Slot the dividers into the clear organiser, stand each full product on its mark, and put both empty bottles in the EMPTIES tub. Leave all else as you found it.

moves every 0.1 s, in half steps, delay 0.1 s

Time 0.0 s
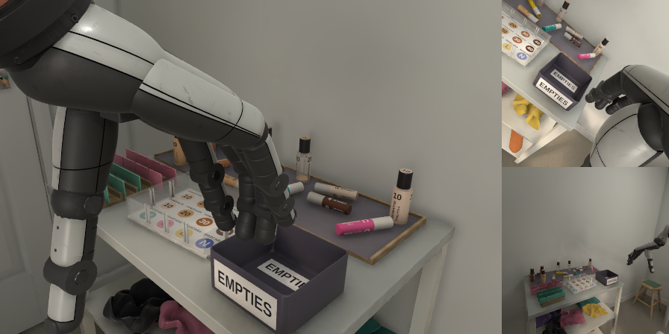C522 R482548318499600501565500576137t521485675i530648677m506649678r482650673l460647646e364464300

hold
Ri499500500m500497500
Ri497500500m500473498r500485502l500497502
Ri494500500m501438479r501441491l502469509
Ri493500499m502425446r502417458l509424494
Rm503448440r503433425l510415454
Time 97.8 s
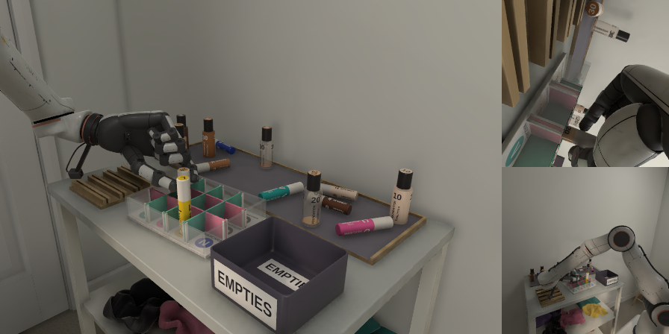C522 R466579427566531432572499569023t521536676i521597678m510563595r486559585l469557576e403494363

R503450499m499499509r500499504l501498508
R507436499m499499508r500500503
R513430499502498501500l501499506
R521426502504496501500r500500503l501500503
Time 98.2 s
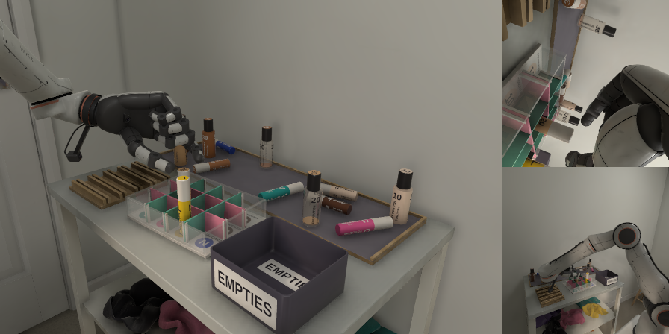C522 R468566428567532433571499570027t521533676i522601678m509561604r486559589l470555584e403490357

R535430505503496503500m500501502r500500503
R556452512506494507500r500500503
R575478517508492507500t500502500i500498500r500499503
R584508521510490508500t500503500i500496500r500499501
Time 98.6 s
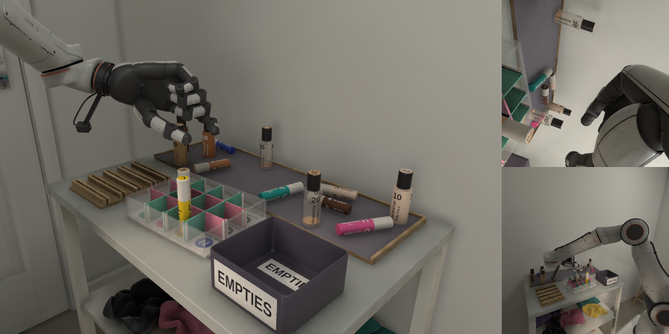C522 R479558431568538437569499573027t521533676i522600678m509562605r486558593l470555584e407487351

R588530522509488510500t500501500i500498500r500499501
R589542520509488510500t500501500i500497499
R589544520511488511500t500505499i500494498m500500497r500500498l500500498
R588544522511486511500t499500500i500499500m500500501r499500500l500500501
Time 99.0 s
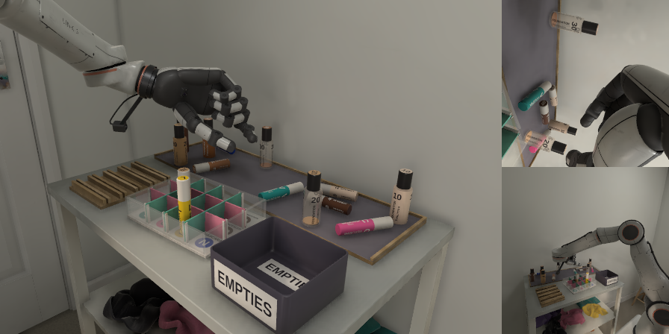C522 R501567437568548445563500578020t522537676i522595677m509562603r486557592l470555584e414488353

R588544522511486511500t500503500i500497500m500500499r500500499l500500499
R587544520511486511500t500498501i499503501m500500502r500500501l500500501
R587544520510486513500t501503500i500497500m500500499r500500499l501500499
R582538520511488511500t500499500i499501500m500500502r500500501l501500501
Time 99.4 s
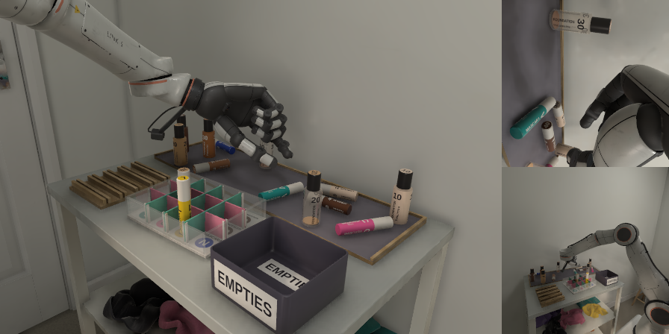C522 R520577443568557454556501583020t522538676i522595678m509562604r486557593l470555584e422492356

R579536519509488510500
R567532516507490509500l500500501
R551524512506492507500i500501500
R534516507505494504500t500504500i500497500m500500499r500500499l500500499
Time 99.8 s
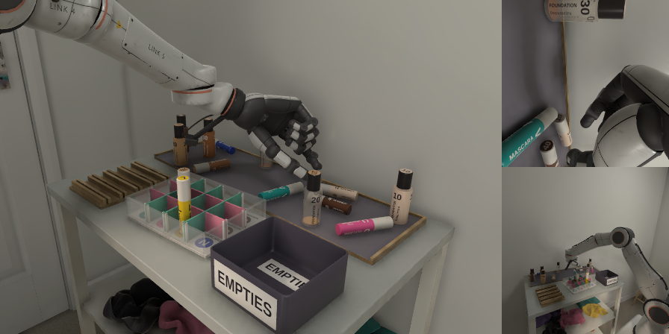C522 R532583446566563459552501585022t521537676i521597678m509562606r486557594l470555585e430496359

R520510504506496502500t500501500i500499500m499500500r500500501l501500500
R508506501t500503500i500498500m500500499r499500500
Rt500498500i499500500m500500501r500500501
R501500498500498500500
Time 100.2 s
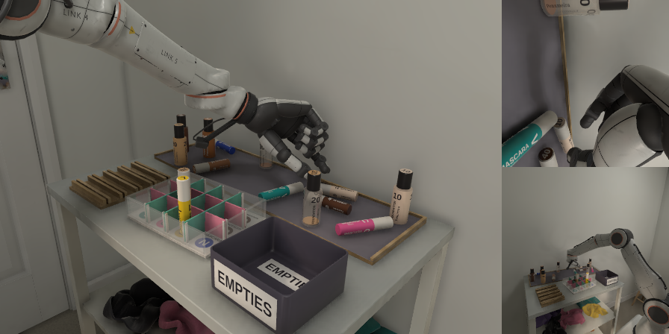C522 R535585447566564461550500586019t522538676i521596678m509561605r486557594l470555585e432497360

R501498498
hold
hold
R501502503
R501508507t500502500i500498500
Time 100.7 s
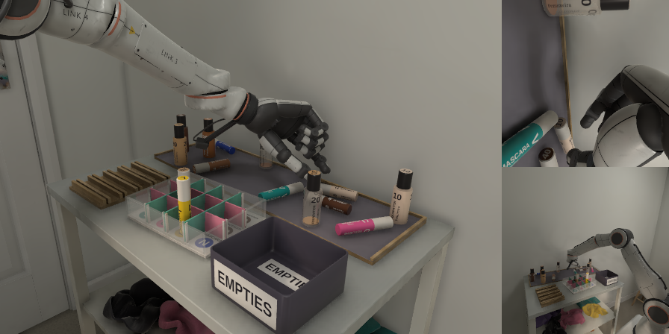C522 R535585447566564462550500587021t521537676i521596678m509561606r486557594l470555585e432497360

R502518512t500503500i500497500m500501499r500500499l500500499
R502526512t500501500i500498500m500501500r499500500l499500500
R501526507l499500500
R501522503t500504499i501495499m500500499r500500498l500500499
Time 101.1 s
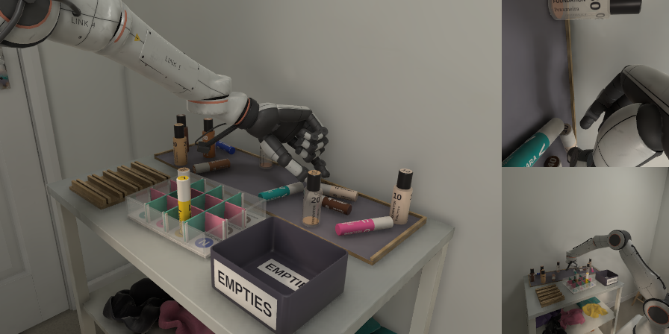C522 R536590450566564461550500586018t522539676i521594678m509562605r486557594l469555585e433500363

R501516498t500504500i500495500m500500501r501500500l501500500
R499512497t500509500i501491500m500500501
R499506497t500507501i500497501r500500501
Rt500502500i500496500
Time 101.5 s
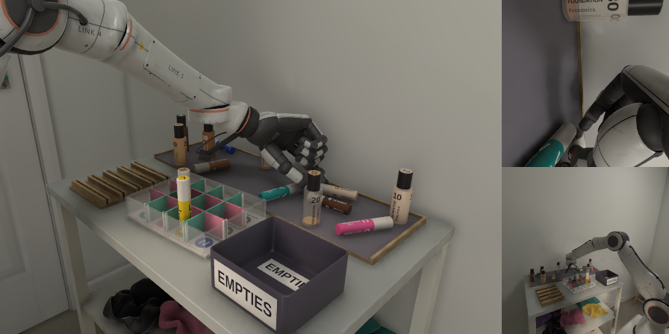C522 R536594450566564462550500587008t522545676i522587678m509562606r486557594l470555585e434501364

hold
Rt501504498i501492497m500500497r500500498l500501498
Rt501510497i502489496m500499495r500500496l501500496
Rt501511497i502489497r500500496l501501496
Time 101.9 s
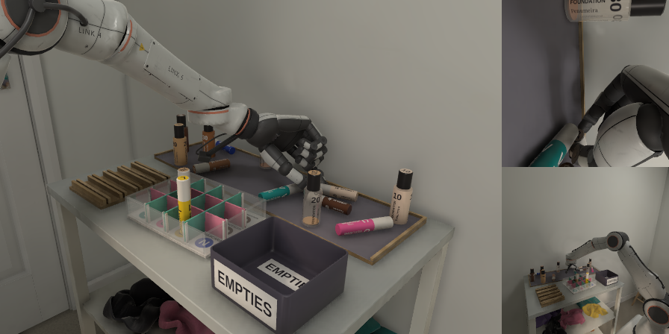C522 R536594450566564462550500587007t521546676i522585678m509562604r486557592l470556583e434501364

Rt501511497m500500495r500500496l501501496
Rm500500495r500500496l501501496
Rm500500496r500501496
Rm500500496r500501496l500501497
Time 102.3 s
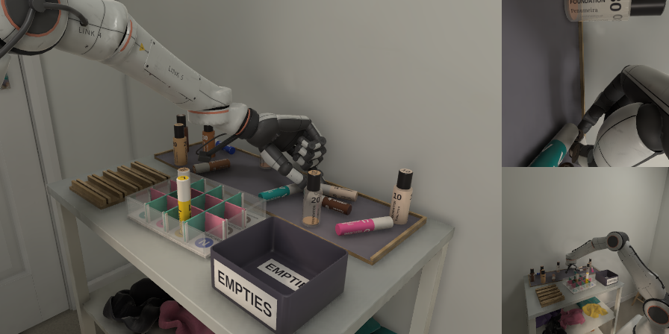C522 R536594450566564462550500587006t521546676i523584678m509562597r486557586l470557578e434501364

R501496498m500500496r499501496l500501497
R501490498m500500496r499501496l500501497
R499480497m500500496r499501497l500501497
R493460495503500503500
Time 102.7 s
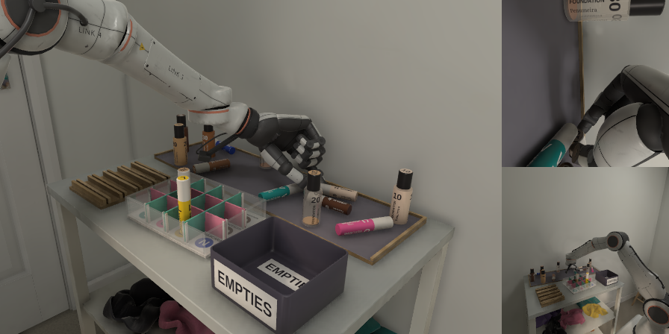C522 R536593450566564462550500587006t522546676i523584678m510562593r486558582l470558574e434500363

R483446493505498509500m500501497r500502498l500501498
R468444487510496517500
R457450483514494525500
R450456480516492530500
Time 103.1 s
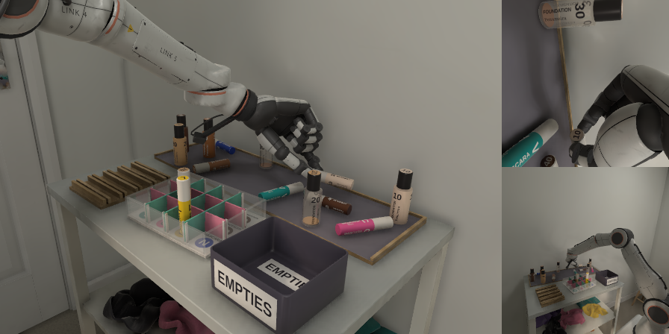C522 R530583449561572467548500588006t522546676i523584678m510563589r486560580l469559572e429492355

R446464478515492532500
R446470478514492534500m500501500r499501499
R445470480516492536500
R447472481514492536500
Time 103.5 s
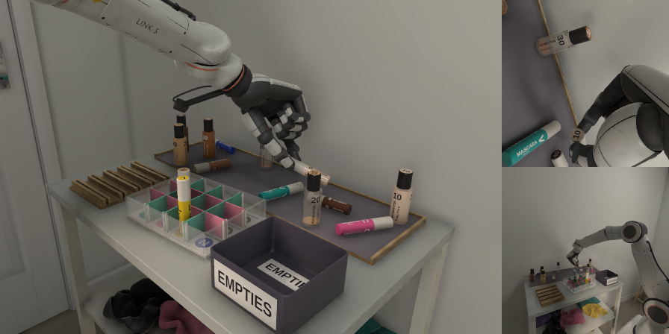C522 R518576446545587480542500591007t522546676i523584678m510563589r486560579l469559572e425485343

R445472480514492536500
R446474478514492536500
R447472481514492536500
R447474481513492538500
